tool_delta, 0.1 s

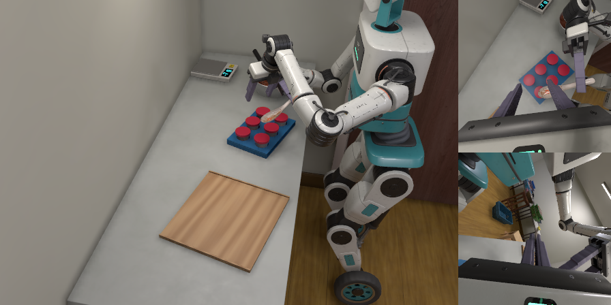R 244 911 1421, 31 11 -94, -41 -88 -24, 3. L 110 861 1383, -17 91 38, 91 0 41, 68. Base. Camera 1091, 1 63 78, 100 -1 0

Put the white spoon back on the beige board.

R496500505502502497497 L500500500 B500500500
